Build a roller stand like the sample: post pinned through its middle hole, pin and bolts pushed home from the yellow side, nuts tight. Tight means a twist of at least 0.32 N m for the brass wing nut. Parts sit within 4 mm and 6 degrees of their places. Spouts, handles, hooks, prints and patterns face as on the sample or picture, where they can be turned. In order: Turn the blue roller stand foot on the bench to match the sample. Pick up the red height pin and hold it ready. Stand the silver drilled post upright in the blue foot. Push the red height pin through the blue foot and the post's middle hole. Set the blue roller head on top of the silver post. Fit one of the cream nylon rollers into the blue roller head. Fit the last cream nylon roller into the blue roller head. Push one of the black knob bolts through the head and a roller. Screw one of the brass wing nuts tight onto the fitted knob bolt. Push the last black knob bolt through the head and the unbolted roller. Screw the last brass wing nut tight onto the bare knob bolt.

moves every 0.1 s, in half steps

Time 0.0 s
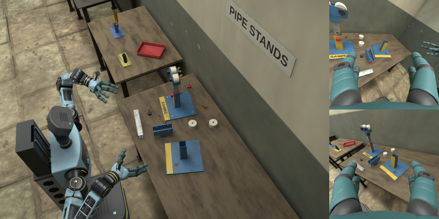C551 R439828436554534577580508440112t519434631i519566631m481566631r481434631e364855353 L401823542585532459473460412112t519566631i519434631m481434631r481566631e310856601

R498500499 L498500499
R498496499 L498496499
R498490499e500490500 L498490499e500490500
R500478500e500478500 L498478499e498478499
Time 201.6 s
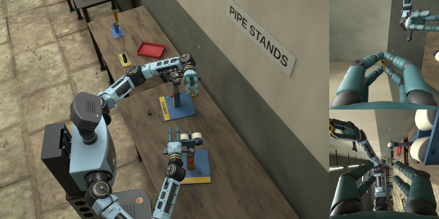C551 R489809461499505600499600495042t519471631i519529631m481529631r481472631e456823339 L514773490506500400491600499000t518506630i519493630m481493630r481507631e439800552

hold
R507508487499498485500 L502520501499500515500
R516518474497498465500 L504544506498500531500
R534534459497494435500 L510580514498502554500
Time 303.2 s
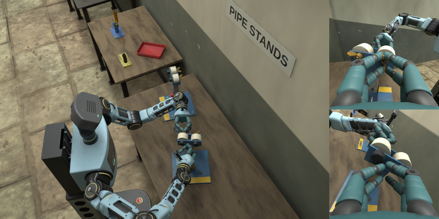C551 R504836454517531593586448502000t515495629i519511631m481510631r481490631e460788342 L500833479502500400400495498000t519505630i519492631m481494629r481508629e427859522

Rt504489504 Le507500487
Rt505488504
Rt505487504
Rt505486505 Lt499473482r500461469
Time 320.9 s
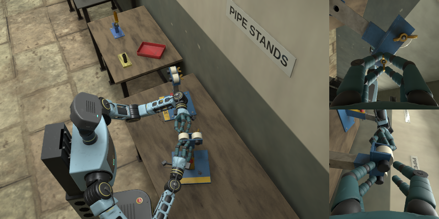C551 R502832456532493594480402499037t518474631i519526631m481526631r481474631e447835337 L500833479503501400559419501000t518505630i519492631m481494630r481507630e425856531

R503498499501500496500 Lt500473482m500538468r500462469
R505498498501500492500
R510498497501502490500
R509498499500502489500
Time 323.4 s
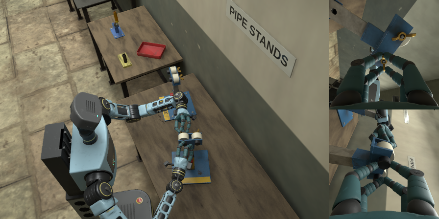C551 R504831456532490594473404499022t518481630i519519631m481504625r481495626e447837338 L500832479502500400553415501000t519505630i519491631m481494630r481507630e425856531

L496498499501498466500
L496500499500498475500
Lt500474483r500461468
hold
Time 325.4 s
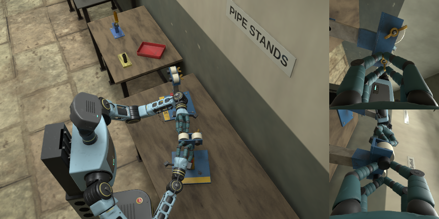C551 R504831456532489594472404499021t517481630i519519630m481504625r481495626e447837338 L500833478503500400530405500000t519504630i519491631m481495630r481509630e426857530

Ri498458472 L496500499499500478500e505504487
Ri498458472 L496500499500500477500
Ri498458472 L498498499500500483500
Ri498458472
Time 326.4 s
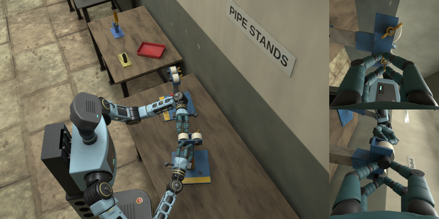C551 R504831456532490594472404499022t517482630i519519631m481505626r481494626e447837338 L500833478502500400520402500000t519505630i519491631m481495630r481508630e426857528

R496498499t500498500i500502500m500502500r500498500 L499498502499500515500
R496498499t500496500i500503500m500504500r500496500
Rt501491500i500507500m500513502r500489502
Rt501491500i500508500m500516504r500486504
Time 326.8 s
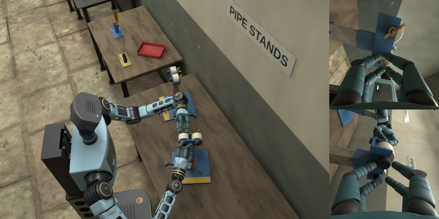C551 R504831456532490594473404499034t518475631i519525631m481513627r481487627e447837338 L500833478502500400525403501000t518505630i519492631m481495630r481508630e426857529

Rt501496500i500504500m500515504r500486504
Rm500511503r500490503
Rr500493501
Rm500504501r500496501
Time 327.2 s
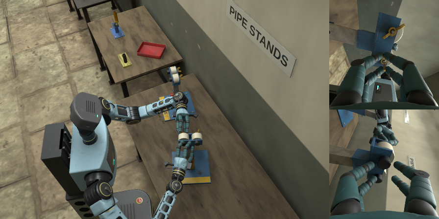C551 R504831455532490594473404499040t518472631i519528631m481525631r481475631e447837338 L500833478502500400525403501000t518505630i519492631m481495630r481508630e426857529

hold
hold
Rm500501500r500499500 L497500503499500502500t500479488i501535475m501529478r501467476
Lt500493497i500513494m500511494r500488494
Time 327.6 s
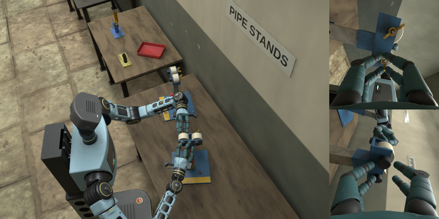C551 R504831455532490594473404499039t518472631i519528631m481527631r481473631e447837338 L500833479502500400526403501000t519505630i519492631m481494630r481508630e426857529

Lt500501500i500499500m500499500r500501500
Lt500503500i500497500m500497500r500503500
Lt500504500i500495500m500496500r500505500
Lt500507500i500494499m500493500r500507500
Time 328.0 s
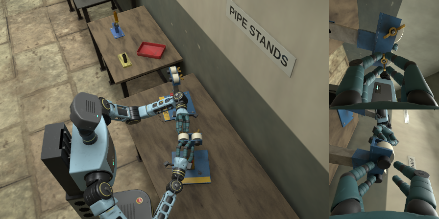C551 R504831456532490594473404499039t518472631i519528631m481527631r481473631e447837338 L500833479502500400526403501006t519510631i519487632m481490630r481512630e426857529

Lt500507500i500496499
L496498499t500504500m500496501r500502501
hold
hold
Lr500499500
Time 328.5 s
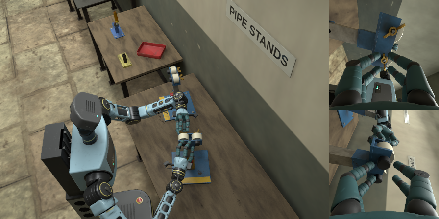C551 R504831456532490594473404499039t518472631i519528631m481527631r481473631e447837338 L500833479502500400526404501014t519515631i519484631m481485631r481515631e426857529

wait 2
L499498510t500512500i500488500m500488500r500512500
L497498520t500513500i500487500m500487500r500513500
L493496538
L485492550i500495500
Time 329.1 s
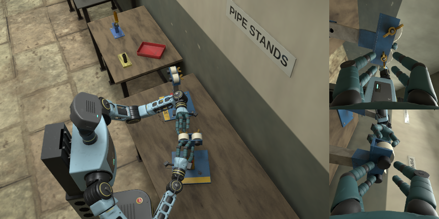C551 R504831456532490594473404499039t518472631i519528631m481527631r481473631e447837338 L499832482502500400526404501037t519527631i519474631m481474631r481526631e425857530

L469478553
L452464547
L448460533
L453466520
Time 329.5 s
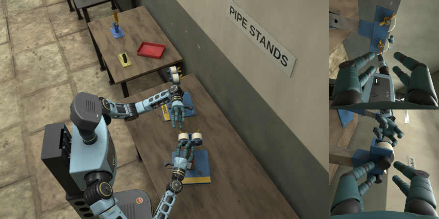C551 R504831456532490594473404499039t518472631i519528631m481527631r481473631e447837338 L493828490503500400526404501040t519528631i519472631m481472631r481528631e421856535

L470478508
hold
hold
hold
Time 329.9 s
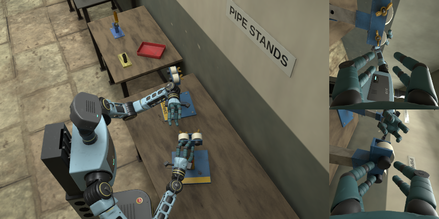C551 R504831456532490594473404499039t518472631i519528631m481527631r481473631e447837338 L490825491503500400526404501040t519528631i519472631m481472631r481528631e419857536

hold
R502496501
R506492500
R513486500
R515480499
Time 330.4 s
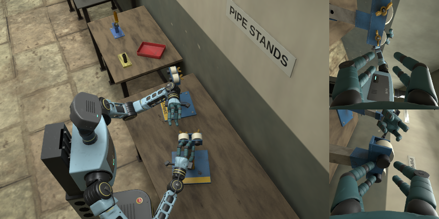C551 R505830456532490594473404499039t518472631i519528631m481527631r481473631e448836338 L490825491502500400526403501040t519528631i519472631m481472631r481528631e419857536

R513474500
R509472499
R502474501
R497480501
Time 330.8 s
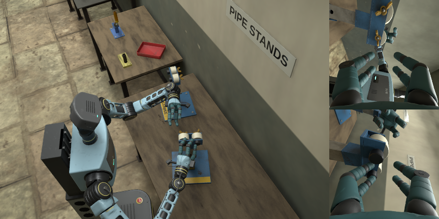C551 R507826456532490594473404499039t518472631i519528631m481527631r481472631e450833338 L490825491502500400526403501040t519528631i519472631m481472631r481528631e419857536

R494488500
R491494501
R491496501
R491498501
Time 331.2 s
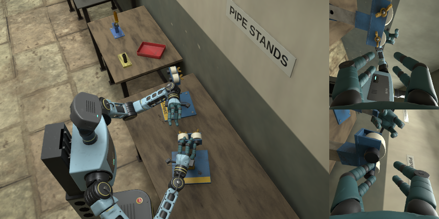C551 R506825456532490594473404499040t518472631i519528631m481527631r481473631e450832338 L490825491502500400526403501040t519528631i519472631m481472631r481528631e419857536

Rt500501501
Rr500500501
hold
Rt501501500
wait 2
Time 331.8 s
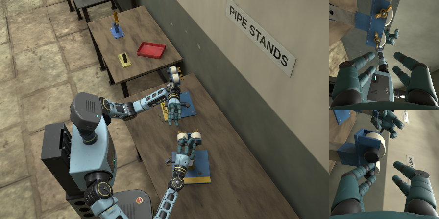C551 R506825456532490594473404499039t519472632i519528631m481527631r481473631e450832337 L490825491502500400526403501040t519528631i519472631m481472631r481528631e419857536

R501498498t500489499i500511500m500512500r500487500
R502498494t500484499i500513500m500513500r500482499
R507498481t500484499r500480499
R506496464t500494500m500506500r500485499
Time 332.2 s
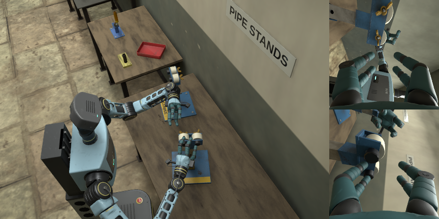C551 R507825454532490594473404499066t519457631i519539631m481539631r481457631e449832337 L490825491502500400526403501040t519528631i519472631m481472631r481528631e419857536

R503488437t500501500r500498500e468486465
R496480420r500504500 L496498499
R491474423
R490472439
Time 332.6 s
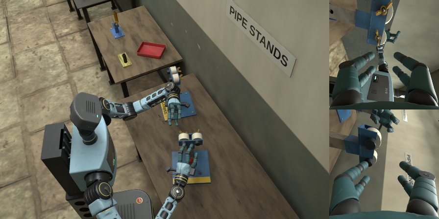C551 R507822441532490594473404499066t519459631i519540631m481540631r481458631e443828330 L489825491502500400526403501040t519528631i519472631m481472631r481528631e419857536

R492480463r500502500
hold
R498496495
hold
hold
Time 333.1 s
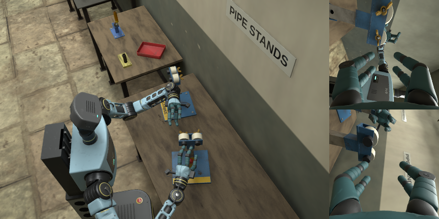C551 R506820438532490594473404499065t519459631i519540631m481540631r481459631e440825327 L490825491502500400526403501040t519528631i519472631m481472631r481528631e419857536

hold
hold
R506502483496496501500
R519506464492492504500
R548516449485486507500
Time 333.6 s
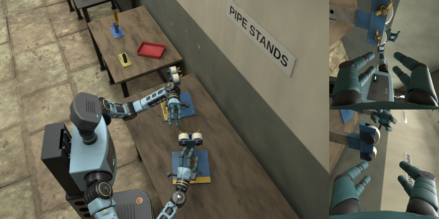C551 R508821435530493595474403501065t519459631i519540631m481540631r481459631e440823326 L489825491502500400526403501040t519528631i519472631m481472631r481528631e419857536

R574526445476482513500
R599538465469478515500
R610546494464474517500
R613550529460472518500
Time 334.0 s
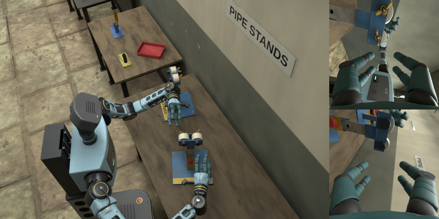C551 R525828430515511598482403514065t519459631i519540631m481540631r481459631e450819331 L490825491503500400526403501040t519528631i519472631m481472631r481528631e419857536

R608550555457474519500
R593548579457474519500
R576546599460476518500
R546538616461478516500
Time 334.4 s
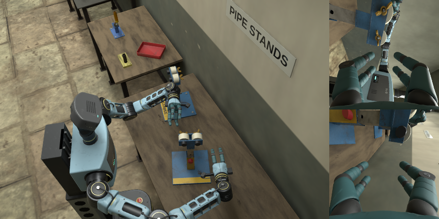C551 R540837443497534594489407534065t519459631i519540631m481540631r481459631e470815356 L490825491502500400526404501040t519528631i519472631m481472631r481528631e419857536

R516530622463480515500
R481520610471484511500
R457512587478488507500
R450506552
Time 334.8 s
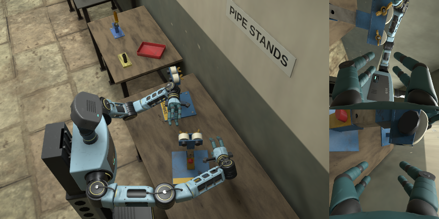C551 R539841459486548586491412547065t519459631i519540631m481540631r481459631e476810381 L490825492502500400526403501040t519528631i519472631m481472631r481528631e419857536

R456500523
R471500505
hold
R492498499
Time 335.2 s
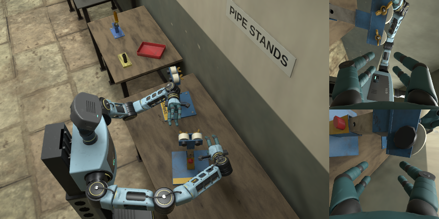C551 R534841462485550585491413549065t519459631i519540631m481540631r481459631e476810376 L489825491502500400526403501040t519528631i519472631m481472631r481528631e419857536

hold
hold
R496498499
hold
hold
R497500497
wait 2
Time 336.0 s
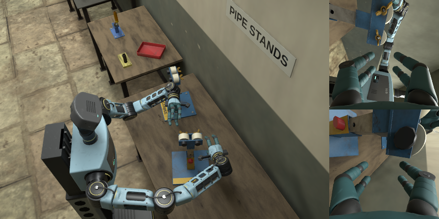C551 R533841462485550585491413549065t519459631i519540631m481540631r481459631e476810376 L490825491502500400526403501040t519528631i519472631m481472631r481528631e419857536

hold
R494498498
R490498499499500502500
R485496499
R484496498
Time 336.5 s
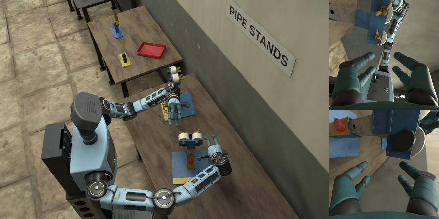C551 R532841462484550585491413549065t519459631i519540631m481540631r481459631e476810375 L490825491502500400526403501040t519528631i519472631m481472631r481528631e419857536

R484496498
R486498497
R488498498
R490498499
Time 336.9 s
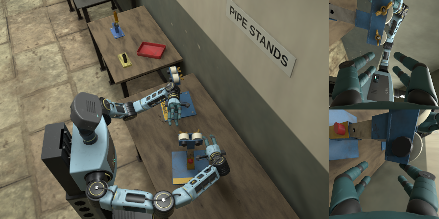C551 R530841462484550585491413549065t519459631i519540631m481540631r481459631e475810372 L489825491502500400526403501040t519528631i519472631m481472631r481528631e419857536

R490498499
R490498499
hold
R494500498
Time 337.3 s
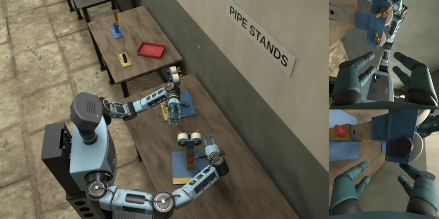C551 R529841462484550585491413549066t519459631i519540631m481540631r481459631e475810371 L490825491502500400526403501040t519528631i519472631m481472631r481528631e419857536

hold
hold
R496498499
hold
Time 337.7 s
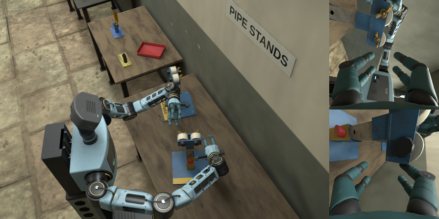C551 R529841462484550585491413549066t519459631i519540631m481540631r481459631e475810371 L490825491502500400526403501040t519528631i519472631m481472631r481528631e419857536

hold
R503498499
R512496496
R534488482
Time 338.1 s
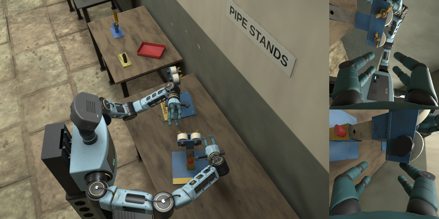C551 R530841462484550585491413549066t519459631i519540631m481540631r481459631e475810372 L489825491502500400526403501040t519528631i519472631m481472631r481528631e419857536

R550480467
R554474455
R546472455
R526480467
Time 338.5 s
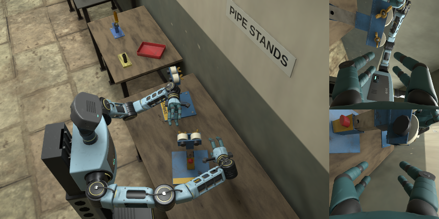C551 R539837456484550585491413549066t519459631i519540631m481540631r481459631e476808380 L490825491502500400526403501040t519528631i519472631m481472631r481528631e419857536

R510488482
hold
R497498497
hold
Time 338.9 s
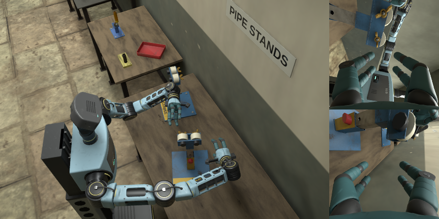C551 R541836454484550585491413549066t519459631i519540631m481540631r481459631e476807383 L489825491502500400526403501040t519528631i519472631m481472631r481528631e419857536

hold
hold
hold
hold
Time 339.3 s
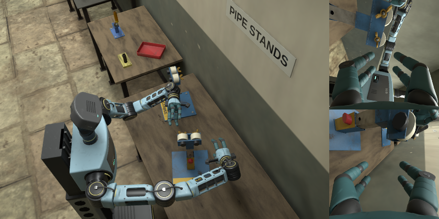C551 R541836454484550585491413549066t519459631i519540631m481540631r481459631e476807383 L490825491502500400526403501040t519528631i519472631m481472631r481528631e419857536

hold
hold
hold
hold
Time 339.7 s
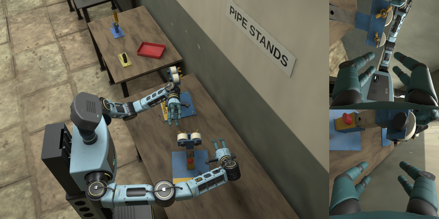C551 R541836454484550585491413549066t519459631i519540631m481540631r481459631e476807383 L489825491502500400526403501040t519528631i519472631m481472631r481528631e419857536

done
